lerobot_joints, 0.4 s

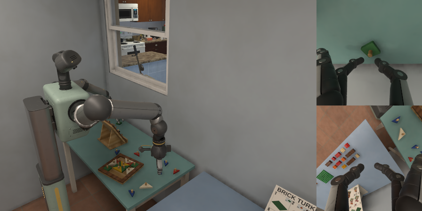R joints 24 124 -36 123 -66 21 50, 299 -541 345, 0 -1 -100, 50 87 -1, 24, tips 0 -21 145, 23 103 129, 0 20 147, -23 103 129. L joints 75 51 -124 44 -26 28 7, 630 572 55, 34 -13 -93, 15 99 -8, 25, tips 0 22 145, 23 -98 133, 0 -20 147, -23 -100 131. Torso joints 817. Base. Camera -247 -1268 1091, 54 73 -41, 80 -59 1
{"right_j1.pos": 24.1, "right_j2.pos": 123.8, "right_j3.pos": -36.1, "right_j4.pos": 122.9, "right_j5.pos": -66.4, "right_j6.pos": 20.8, "right_j7.pos": 50.0, "right_grip.pos": 19, "right_thumb_x.pos": 0.0, "right_thumb_y.pos": -21.5, "right_thumb_z.pos": 144.6, "right_index_x.pos": 23.0, "right_index_y.pos": 102.7, "right_index_z.pos": 129.1, "right_middle_x.pos": 0.0, "right_middle_y.pos": 19.9, "right_middle_z.pos": 146.7, "right_ring_x.pos": -23.0, "right_ring_y.pos": 102.7, "right_ring_z.pos": 129.1, "left_j1.pos": 75.4, "left_j2.pos": 51.1, "left_j3.pos": -124.0, "left_j4.pos": 43.6, "left_j5.pos": -25.7, "left_j6.pos": 27.7, "left_j7.pos": 6.6, "left_grip.pos": 19, "left_thumb_x.pos": 0.0, "left_thumb_y.pos": 22.0, "left_thumb_z.pos": 145.3, "left_index_x.pos": 23.0, "left_index_y.pos": -97.8, "left_index_z.pos": 133.3, "left_middle_x.pos": 0.0, "left_middle_y.pos": -20.2, "left_middle_z.pos": 146.8, "left_ring_x.pos": -23.0, "left_ring_y.pos": -100.2, "left_ring_z.pos": 131.4, "t1.pos": 816.8, "forward.pos": 0.0, "left.pos": 0.0, "turn_left.pos": 0.0}

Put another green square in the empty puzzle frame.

{"right_j1.pos": 24.1, "right_j2.pos": 123.8, "right_j3.pos": -36.1, "right_j4.pos": 122.9, "right_j5.pos": -66.4, "right_j6.pos": 20.8, "right_j7.pos": 50.0, "right_grip.pos": 19, "right_thumb_x.pos": 0.0, "right_thumb_y.pos": -21.8, "right_thumb_z.pos": 144.7, "right_index_x.pos": 23.0, "right_index_y.pos": 102.7, "right_index_z.pos": 129.3, "right_middle_x.pos": 0.0, "right_middle_y.pos": 20.3, "right_middle_z.pos": 146.8, "right_ring_x.pos": -23.0, "right_ring_y.pos": 102.7, "right_ring_z.pos": 129.3, "left_j1.pos": 71.6, "left_j2.pos": 48.5, "left_j3.pos": -123.1, "left_j4.pos": 38.9, "left_j5.pos": -23.9, "left_j6.pos": 29.1, "left_j7.pos": 7.5, "left_grip.pos": 20, "left_thumb_x.pos": 0.0, "left_thumb_y.pos": 22.5, "left_thumb_z.pos": 145.4, "left_index_x.pos": 23.0, "left_index_y.pos": -102.4, "left_index_z.pos": 128.7, "left_middle_x.pos": 0.0, "left_middle_y.pos": -20.1, "left_middle_z.pos": 146.9, "left_ring_x.pos": -23.0, "left_ring_y.pos": -102.9, "left_ring_z.pos": 128.7, "t1.pos": 816.8, "forward.pos": 0.0, "left.pos": -0.2, "turn_left.pos": 0.0}
